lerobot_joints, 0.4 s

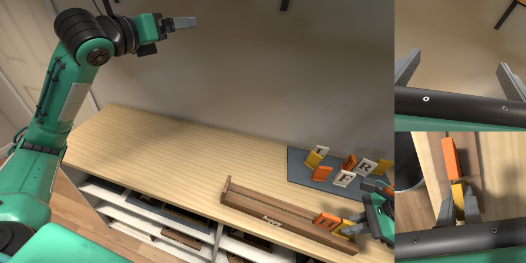R joints 71 72 -82 122 -88 69 -39, 462 -284 73, 2 34 -94, 100 -6 0, 11. L joints 56 51 -15 131 48 -70 -127, 577 259 494, 93 -35 -7, -31 -90 32, 110. Torso joints 655. Base. Camera 133 30 594, 70 27 -66, 35 -94 0
{"right_j1.pos": 70.6, "right_j2.pos": 72.1, "right_j3.pos": -81.8, "right_j4.pos": 122.3, "right_j5.pos": -88.1, "right_j6.pos": 68.7, "right_j7.pos": -39.3, "right_grip.pos": 10, "left_j1.pos": 56.2, "left_j2.pos": 50.5, "left_j3.pos": -14.8, "left_j4.pos": 131.3, "left_j5.pos": 48.4, "left_j6.pos": -70.4, "left_j7.pos": -127.2, "left_grip.pos": 100, "t1.pos": 654.7, "forward.pos": 0.0, "left.pos": 0.0, "turn_left.pos": 0.0}

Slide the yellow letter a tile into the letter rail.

{"right_j1.pos": 70.5, "right_j2.pos": 68.5, "right_j3.pos": -81.7, "right_j4.pos": 122.9, "right_j5.pos": -90.0, "right_j6.pos": 68.8, "right_j7.pos": -34.9, "right_grip.pos": 0, "left_j1.pos": 56.2, "left_j2.pos": 50.5, "left_j3.pos": -14.8, "left_j4.pos": 131.2, "left_j5.pos": 48.4, "left_j6.pos": -70.4, "left_j7.pos": -127.2, "left_grip.pos": 100, "t1.pos": 654.5, "forward.pos": 0.0, "left.pos": 0.0, "turn_left.pos": 0.0}
